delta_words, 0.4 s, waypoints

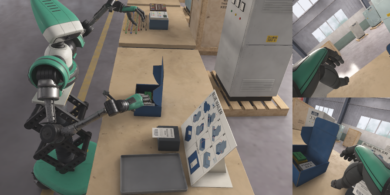R -4 834 1151, 33 77 54, 75 -57 35, 75, tips 15 2 125, 21 91 126, 3 92 125, -12 93 122, -28 94 108. L -26 580 1735, 57 82 -11, -80 58 15, 42, tips 15 -18 125, 21 -75 126, 4 -75 125, -12 -76 122, -28 -78 109. Base. Camera 1012, 2 56 83, 100 -4 0

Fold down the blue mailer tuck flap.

R right 2 up 13 tipleft 1 open 1t500501500i500500500m500500500r500499500l500500500 L right 4 up 13 near 1 tipleft 1 close 1t500499500i500500500m500500500r500499500l500500500 B500500500
